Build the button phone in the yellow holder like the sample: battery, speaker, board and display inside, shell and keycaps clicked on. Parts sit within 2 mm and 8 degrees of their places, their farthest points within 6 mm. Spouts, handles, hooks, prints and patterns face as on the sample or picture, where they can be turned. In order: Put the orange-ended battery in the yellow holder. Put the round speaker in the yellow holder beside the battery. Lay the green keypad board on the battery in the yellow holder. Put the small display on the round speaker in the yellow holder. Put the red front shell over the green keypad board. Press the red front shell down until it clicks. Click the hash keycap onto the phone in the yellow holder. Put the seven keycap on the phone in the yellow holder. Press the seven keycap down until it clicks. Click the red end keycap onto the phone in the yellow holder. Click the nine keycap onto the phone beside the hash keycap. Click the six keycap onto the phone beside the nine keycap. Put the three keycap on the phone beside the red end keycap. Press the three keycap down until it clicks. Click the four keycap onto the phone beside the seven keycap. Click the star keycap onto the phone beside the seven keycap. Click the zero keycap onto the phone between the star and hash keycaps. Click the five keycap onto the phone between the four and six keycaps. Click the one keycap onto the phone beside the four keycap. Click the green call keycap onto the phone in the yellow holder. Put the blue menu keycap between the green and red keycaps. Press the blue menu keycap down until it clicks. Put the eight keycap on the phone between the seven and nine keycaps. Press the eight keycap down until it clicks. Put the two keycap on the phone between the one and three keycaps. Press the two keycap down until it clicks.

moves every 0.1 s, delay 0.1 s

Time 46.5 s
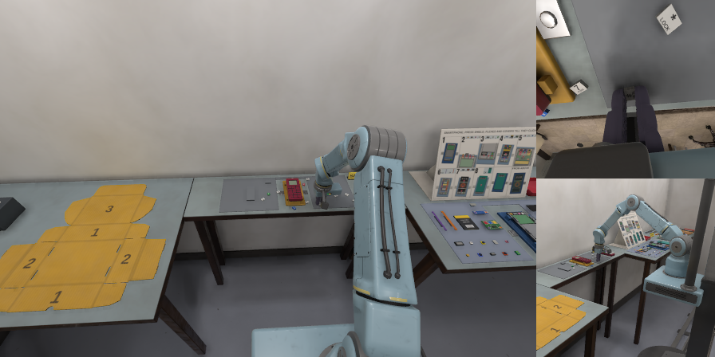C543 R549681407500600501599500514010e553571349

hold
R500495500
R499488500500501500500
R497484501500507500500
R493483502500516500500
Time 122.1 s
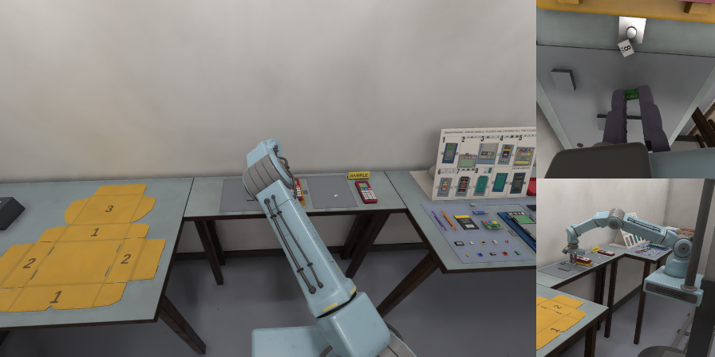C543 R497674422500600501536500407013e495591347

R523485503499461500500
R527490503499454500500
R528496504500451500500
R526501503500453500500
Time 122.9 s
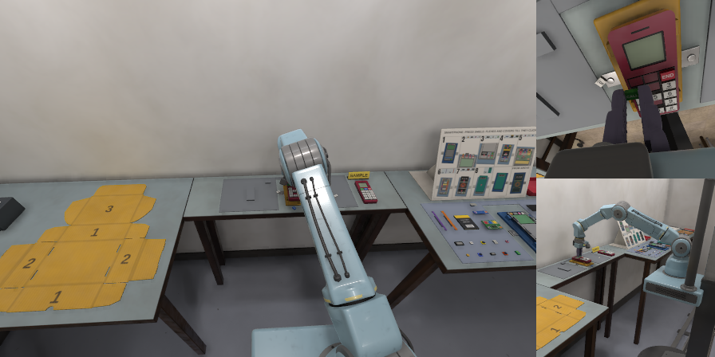C543 R516669425500600500600500498013e515581352

hold
hold
R500500500
R500501500
R500504500
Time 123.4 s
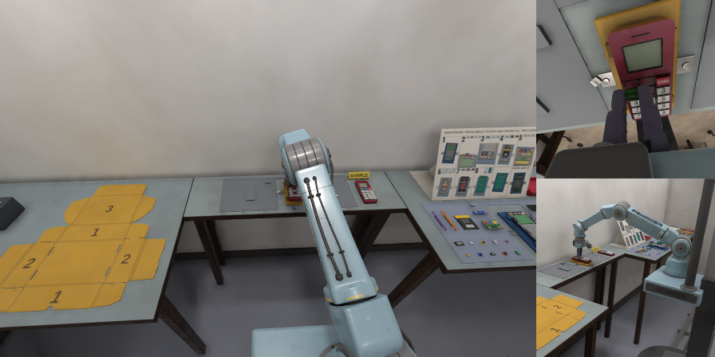C543 R517669425500600500600500504013e517581352

R500507500
R500507500
R500507500
R500508500e497505501
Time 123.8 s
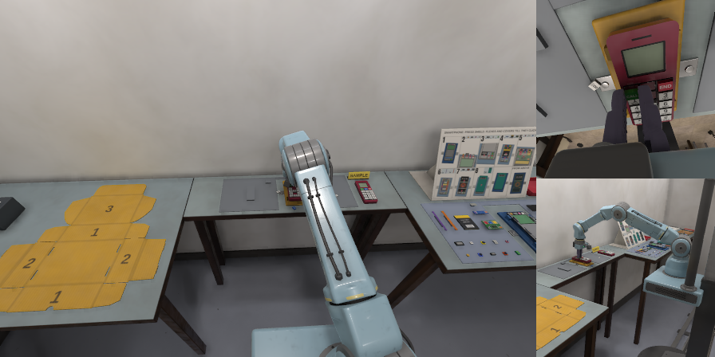C543 R517672425500600500600500504013e517583353

R501510500e497506502
R500514500500499500500e498508502
R500518500
R500519500
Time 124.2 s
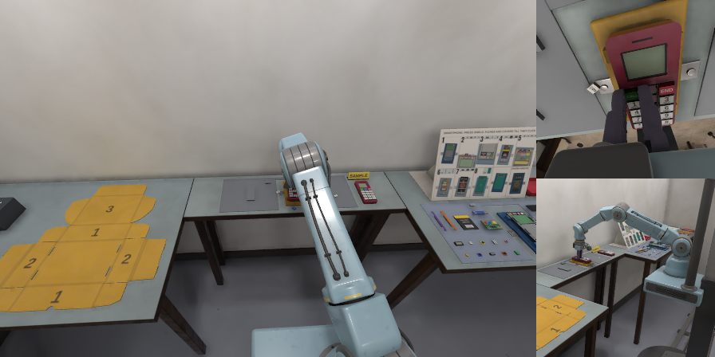C543 R517674426501600501600499504013e515584354

R500517500499500501510
R500509500499500501505
R500501500
R500499500
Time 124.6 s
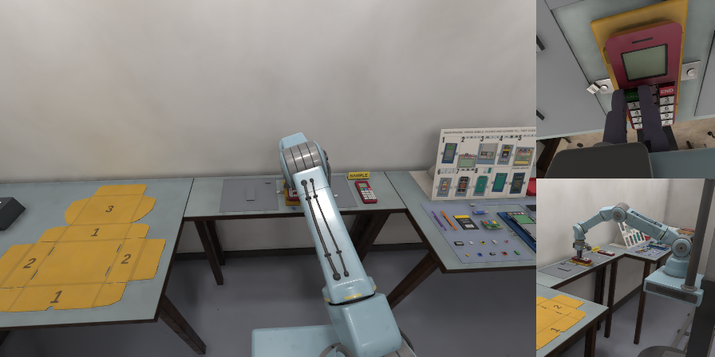C543 R517673425500600500600500504013e516584353

hold
R500499500
hold
hold
hold
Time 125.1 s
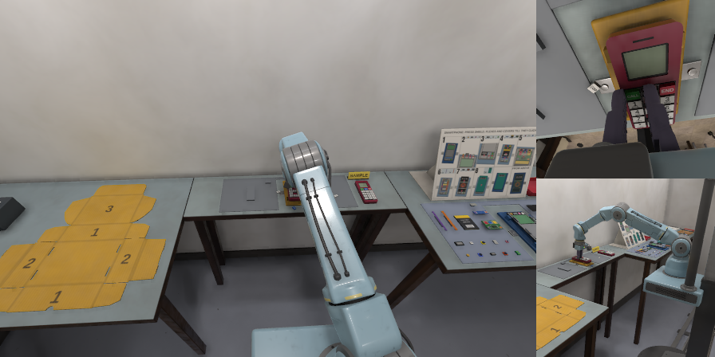C543 R517673425500600500600500505018e516584353

R500494500
R500489499500500500503
R501486493
R501489485500501500500
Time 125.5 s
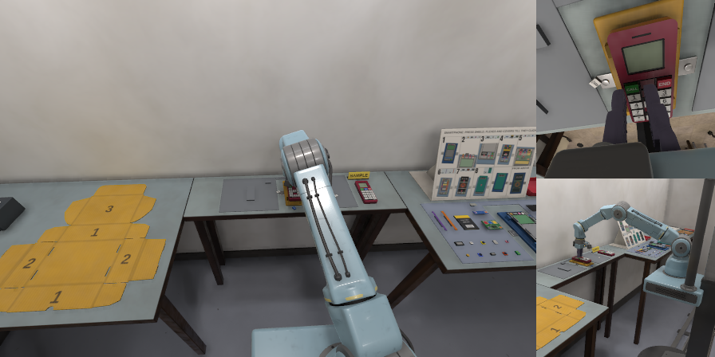C543 R517670425500600500600500504021e516582352

R502493474500502500500
R504500465500502499500
R504508460500502500500
R504514461500502500500
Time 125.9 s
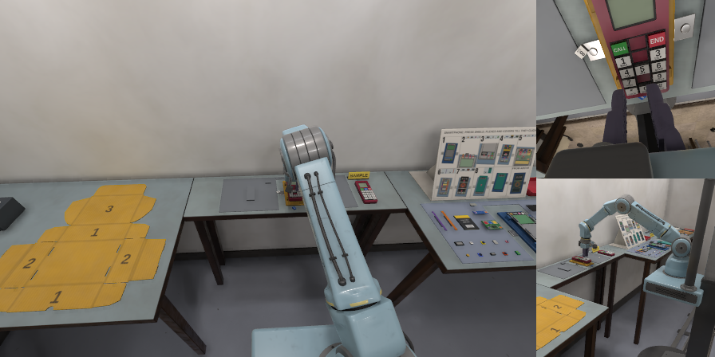C543 R519668413500600501600500502021e515571347

R503515470
R501512481
R501507491500501500500
R501503497
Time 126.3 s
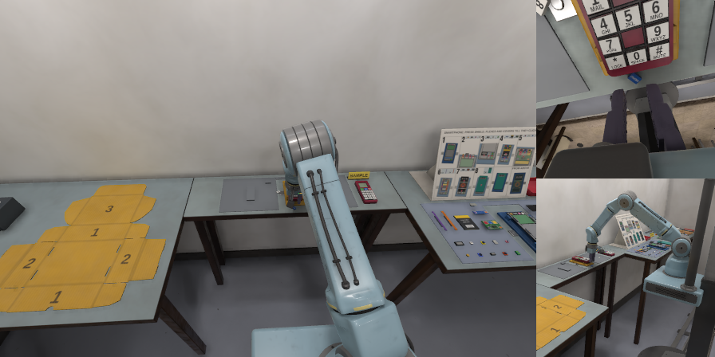C543 R520674401500600501600500500021e514565343

hold
hold
R500508500
R500516501
R500517501
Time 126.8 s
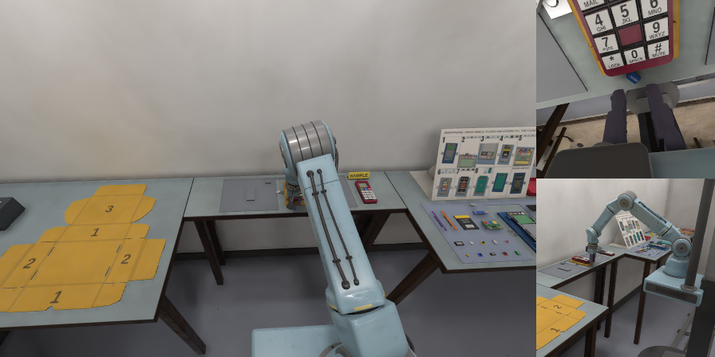C543 R520676401500600501600500500021e514566344

R500512500
R500506500
R500503500500500500494
R501501500
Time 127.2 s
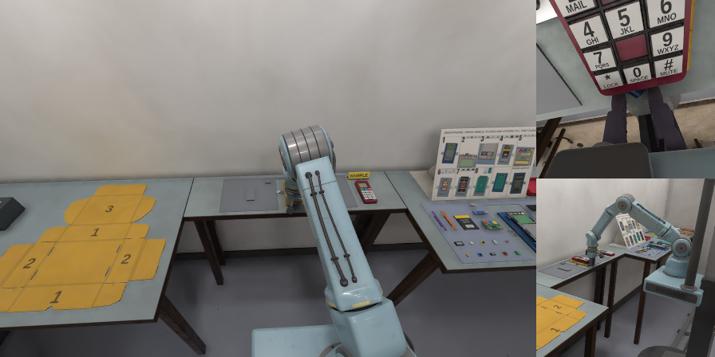C543 R520681401500600501600500499021e514570346

R502501500
R501500500500500500497
hold
R500500500
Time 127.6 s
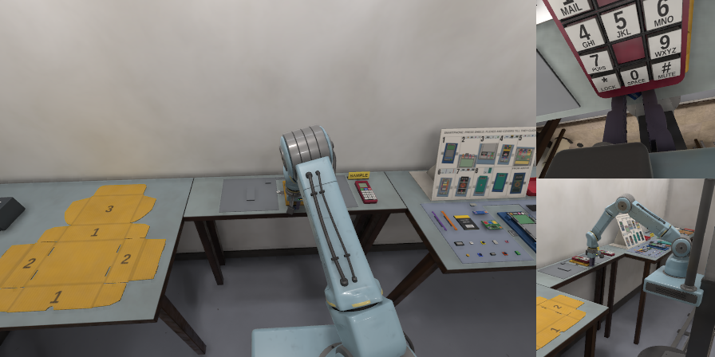C543 R520682401500600501600500499016e515570346

hold
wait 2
R500493500
R500486501500501500500
R500481503500507500500
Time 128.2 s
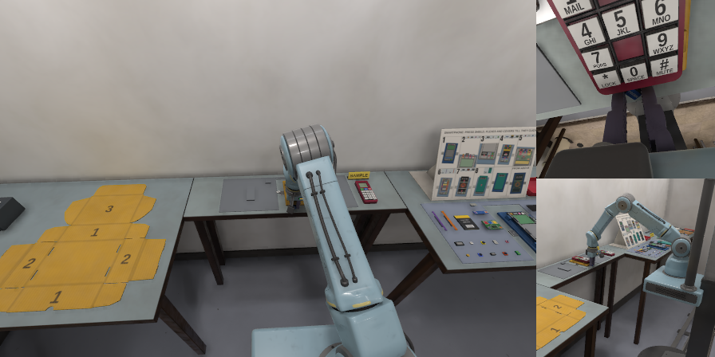C543 R520680401500600501600500499016e515569346

R501481506500514500500
R502480510500525500500
R502479514500535500500
R502481517500541500500
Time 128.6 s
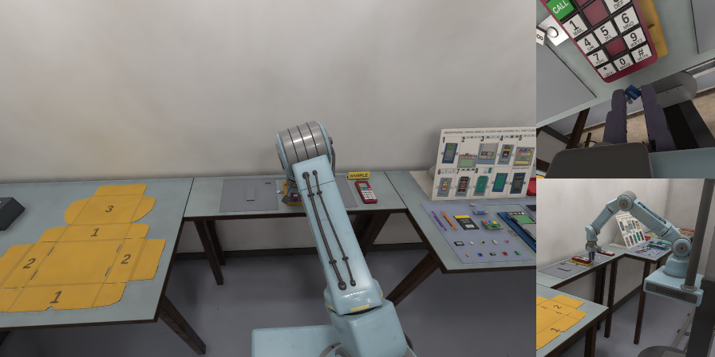C543 R521671404500600501596500471016e513566343

R503484518500543500500e483511501
R503487518500544500500
R503491518500545500500
R504498518500545500500
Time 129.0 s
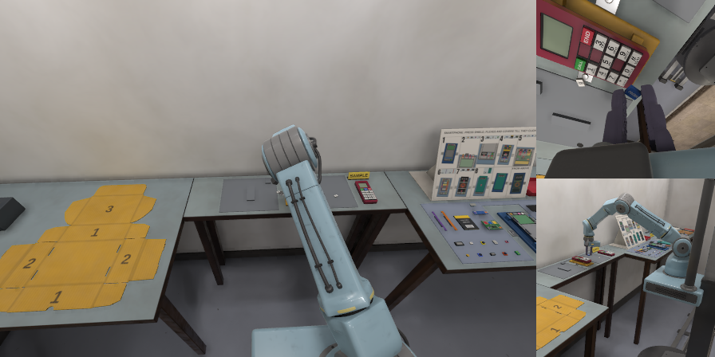C543 R522664412500600501558500419016e506570343

R503505519500545500500
R503509518500544500500
R504510518501545500500
R504510517501542500500
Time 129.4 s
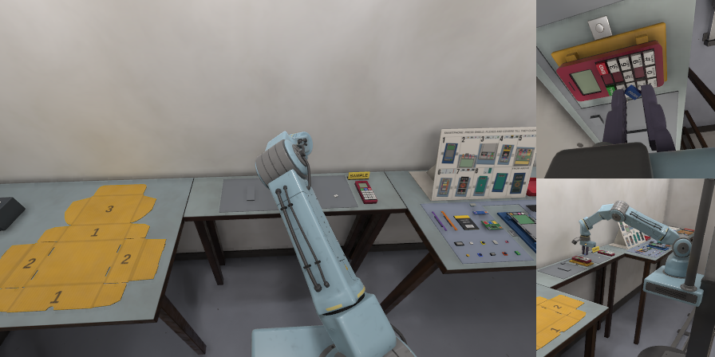C543 R524666420501600500494500400016e503581347

R503510516501539500500
R502508512500529500500
R501505508500519500500
R501502504501510500500
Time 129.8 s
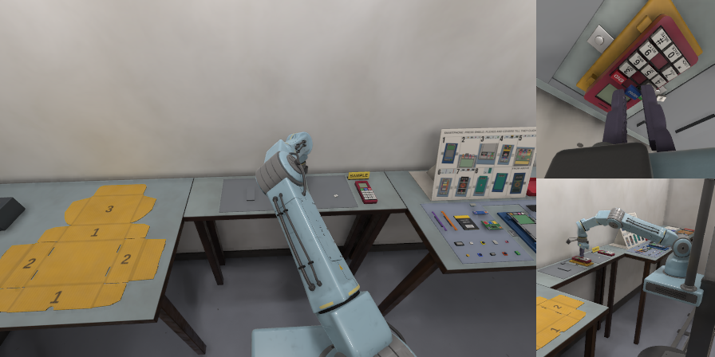C543 R524670426501600500446500416016e502592351

hold
hold
hold
R499504501500498501500
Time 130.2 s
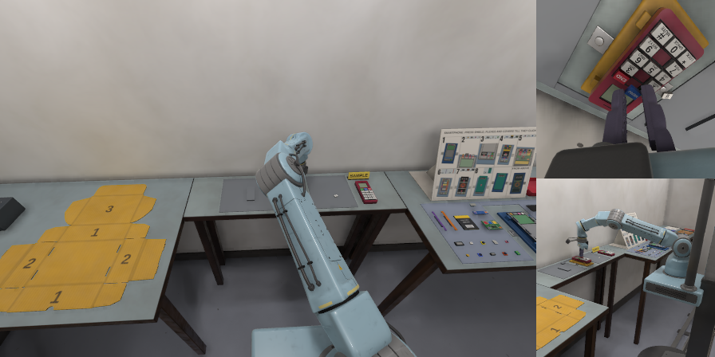C543 R525670426501600501442501419016e502593352

R499506501499497501500
R500506501
R500504500
R500503499
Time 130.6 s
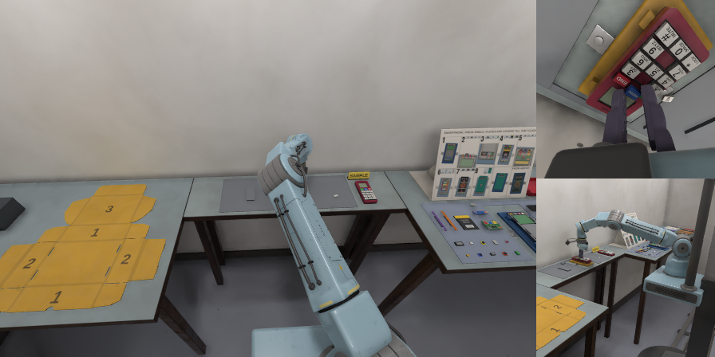C543 R524672427500600500444500417016e503594352

R500502500500500500505
hold
R500501500
hold
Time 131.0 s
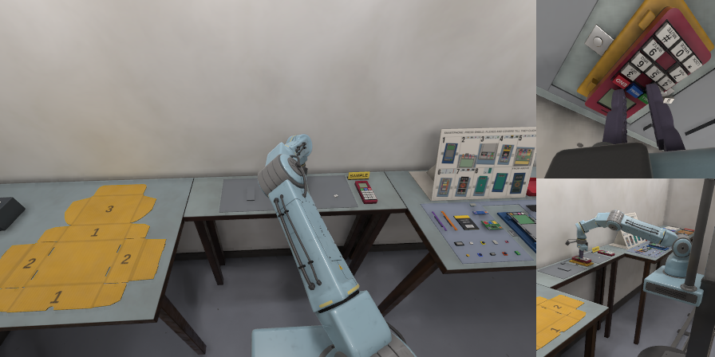C543 R524673427500600500444500417021e503595352

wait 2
R500497500
R500495500
R498495496499500501500
R495498492497500502500
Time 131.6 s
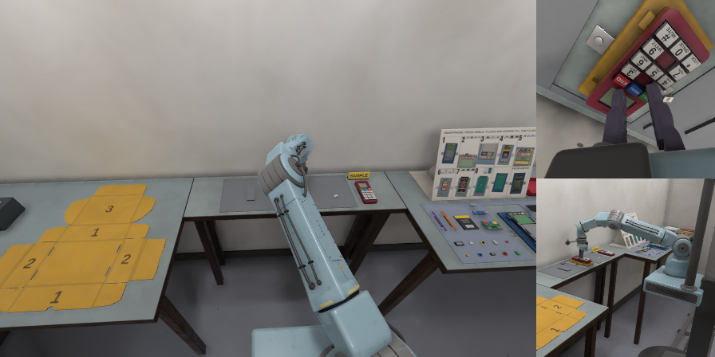C543 R524672427500600500444500417021e503594352

R495501493
R497505496499500501500
R499510498
R500514500
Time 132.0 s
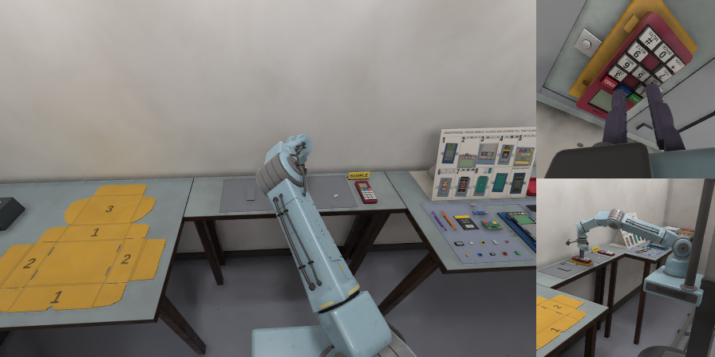C543 R523672424498600497444496417021e503593352

R500519500499500500500
R500523500
R500524499
hold
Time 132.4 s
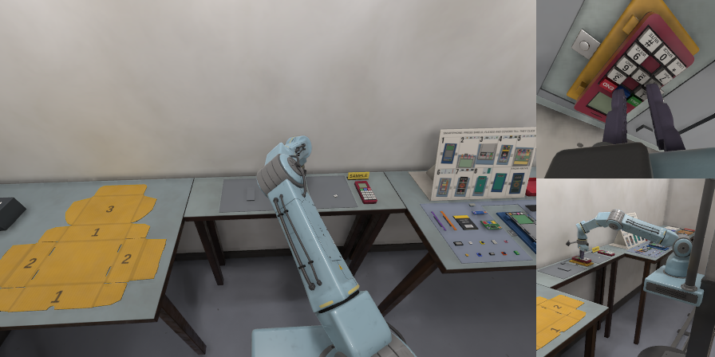C543 R523673425498600498444497417021e503594353

hold
R500511500
R500500500e498502499
R500495500
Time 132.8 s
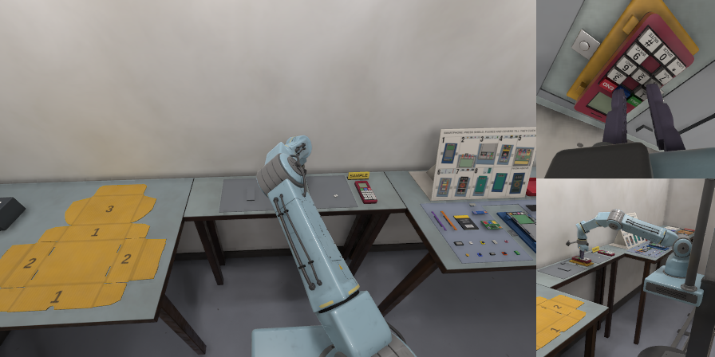C543 R523673424498600497444496417021e503594352

R499491500500500500497
R494488501501505498500
R487490501501511496500
R475498501502520494500
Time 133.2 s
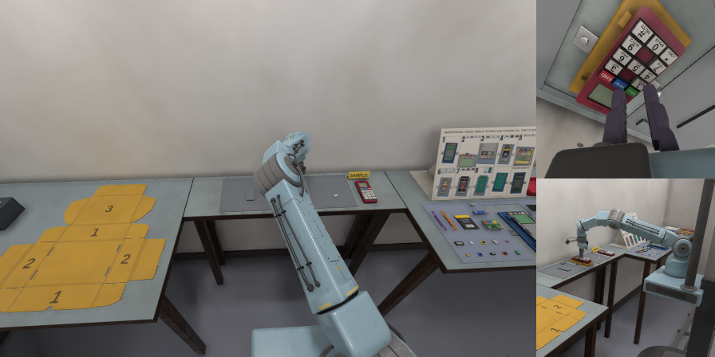C543 R521669424499600497439497421018e501593351

R468507501504526493500
R470512501504523493500
R481512501503516495500
R492508501
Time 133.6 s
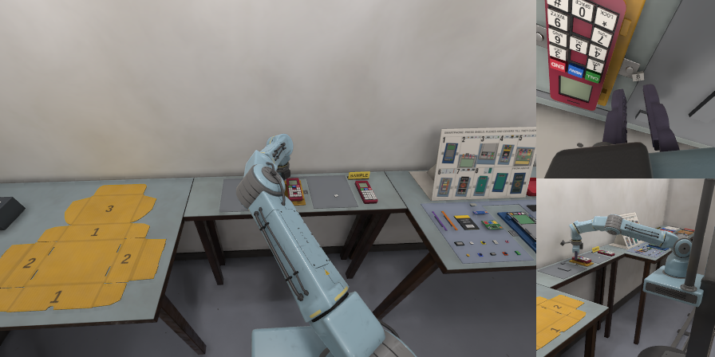C543 R509672425509600500417507444018e490598347

R497504500501502500500
hold
hold
R501508500
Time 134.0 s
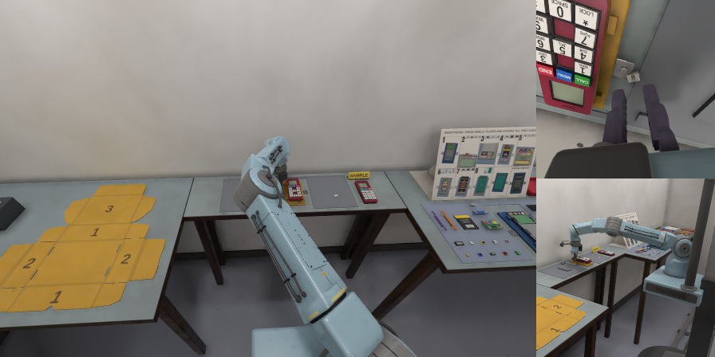C543 R508673425509600501415509448018e488601346

R501515499499499500500
R501516500
R501512500
R501507499
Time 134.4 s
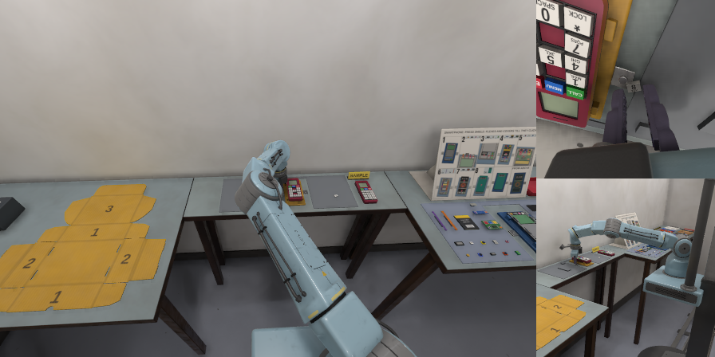C543 R508679425509600501416508447018e489604347

R500504500500500500494
R499502500
R499501499
R499501499500500500497
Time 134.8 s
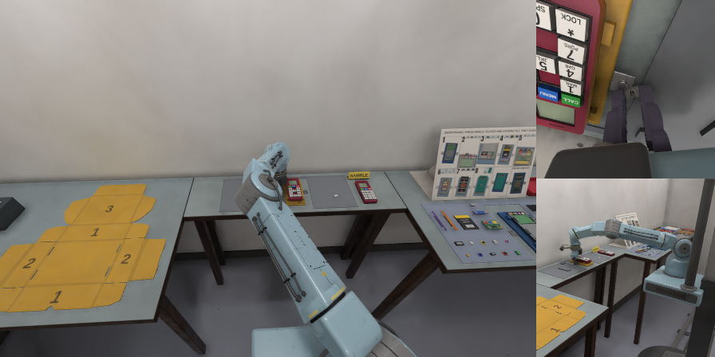C543 R508680425509600501416508447014e489605347

hold
hold
R500495500
R500489500500499500500
R500484499500493500500
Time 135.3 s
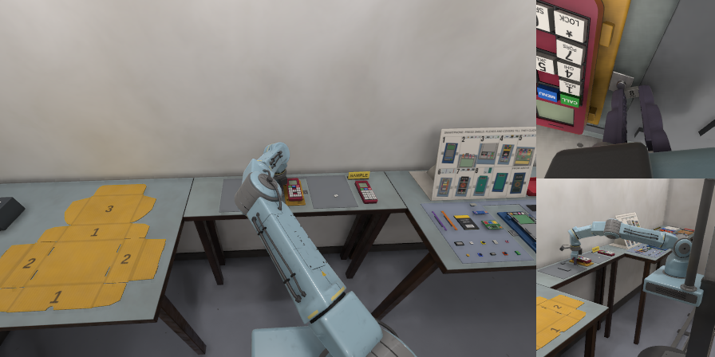C543 R508679424509600501416508447014e489604347

R501484498499485500500
R504484496497474501500
R507485495496464501500
R508487495497458501500
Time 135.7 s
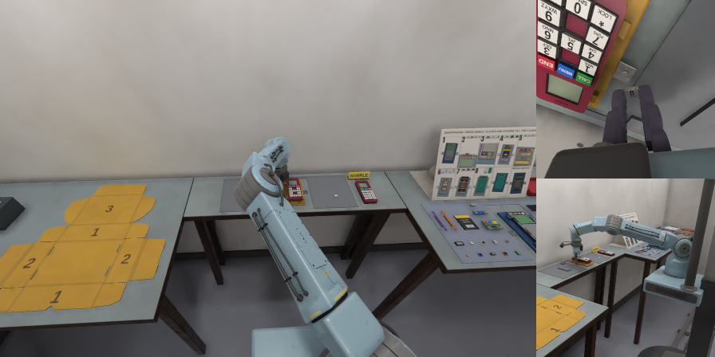C543 R509673423509600501430507429014e490597346

R508491494497455501500e510478499
R509495494496454501500e512481500
R509498494496453501500e515482501
R509500494497453502500e517482501
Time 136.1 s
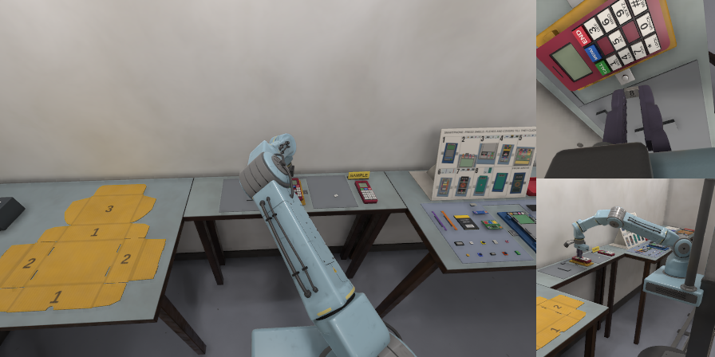C543 R512669421507600501488502401014e494587346

R508501494497453502500
R509501494498453501500
R509501494498453501500
R508501493498454502500
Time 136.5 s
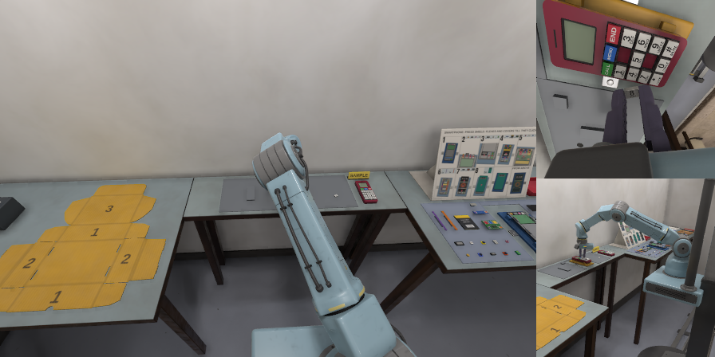C543 R516669418504600501556498417014e502580346

R509501494498454502500
R508501494499456501500
R507501494499459501500
R505501496500469501500
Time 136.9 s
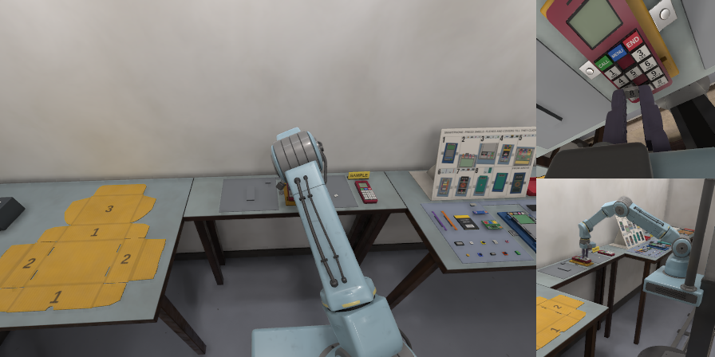C543 R520669416502600500596498471014e511574347

R505501498500480501500
R502500499500491501500
R500500500500497500500
hold
